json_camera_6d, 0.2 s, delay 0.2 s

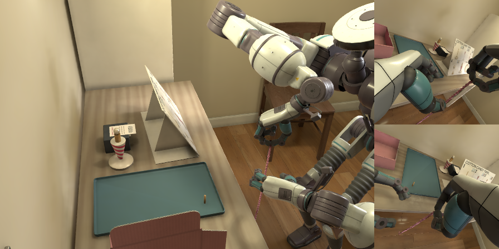R 290 70 1219, 1 82 58, -97 -13 20, 0, tips 24 47 134, 28 66 136, 9 55 81. L 282 174 1167, 4 -14 99, 100 2 -4, 60, tips 21 -18 153, 34 -98 155, 9 -98 155. Base. Camera 1759, 0 -82 -57
{"right": {"position": [0.290, 0.070, 1.219], "rotation": [-0.239, 0.561, -0.792, -0.971, -0.130, 0.201], "gripper": 0.000, "thumb": [0.024, 0.047, 0.134], "index": [0.028, 0.066, 0.136], "middle": [0.009, 0.055, 0.081]}, "left": {"position": [0.282, 0.174, 1.167], "rotation": [0.017, -0.989, -0.145, 0.999, 0.023, -0.040], "gripper": 0.060, "thumb": [0.021, -0.018, 0.153], "index": [0.034, -0.098, 0.155], "middle": [0.009, -0.098, 0.155]}, "base": [0.000, 0.000, 0.000]}

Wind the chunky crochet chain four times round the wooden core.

{"right": {"position": [0.290, 0.070, 1.219], "rotation": [-0.239, 0.561, -0.792, -0.971, -0.130, 0.201], "gripper": 0.000, "thumb": [0.025, 0.052, 0.132], "index": [0.029, 0.061, 0.134], "middle": [0.009, 0.054, 0.082]}, "left": {"position": [0.282, 0.173, 1.173], "rotation": [0.017, -0.989, -0.145, 0.999, 0.023, -0.040], "gripper": 0.059, "thumb": [0.021, -0.020, 0.153], "index": [0.034, -0.097, 0.155], "middle": [0.009, -0.098, 0.155]}, "base": [0.000, 0.000, 0.000]}
